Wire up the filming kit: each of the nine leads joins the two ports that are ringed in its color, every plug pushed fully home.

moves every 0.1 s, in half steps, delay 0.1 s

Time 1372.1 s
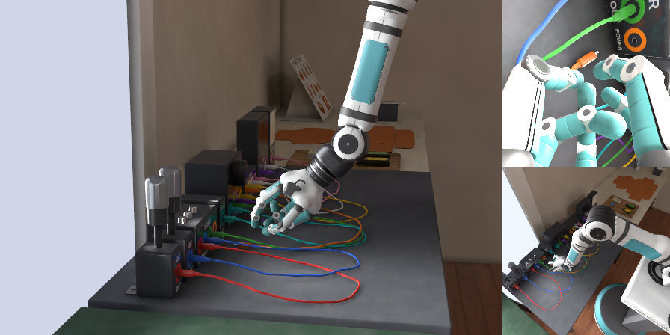C512 R510611645432573510492479597022t500478645i525492647m515521647r505493631l520506593e587470645

Rt500509501r503495491
Rt500523493r507490486
Rt500532481r507490485
Rt500533470r505493487
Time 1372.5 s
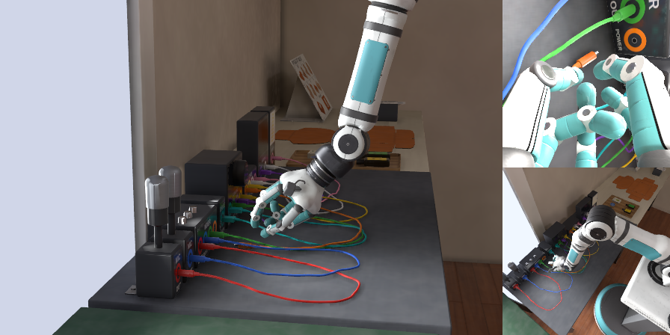C512 R510611645432573510492479597020t500486646i525492647m515521647r508489624l520506593e587470645

Rt500529468r502495489
Rt500524471r500494489
Rt500522468r499494489
Rt500520470r499494488
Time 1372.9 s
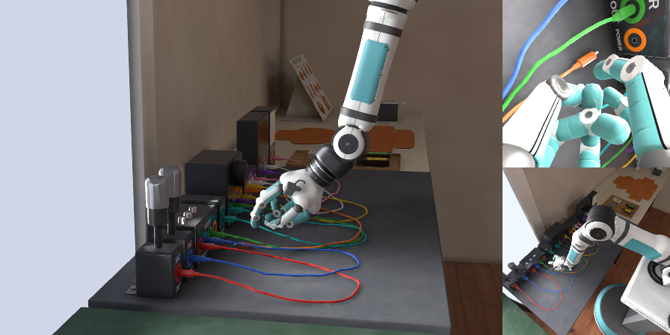C512 R510611645432573510492479597019t500509630i525492647m515521647r514488614l521507588e587470645

Rt500519473r499493488
Rr498493487
Rr499493487
Rt500518473r499493486
R500498500t500518472r499492486
R489508498500502500500r499492486
R479518496500504502500t500517475r498493486
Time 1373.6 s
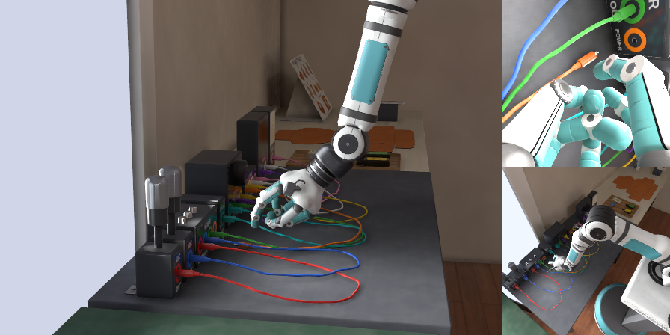C512 R509611645432573510492479597020t500511628i525492647m515521647r514490609l521508585e587471645

R473526495500506502500r498493486
R473528495500506502500r498493486
R481528495500504502500t500516474r498493485
R492524500t500516473
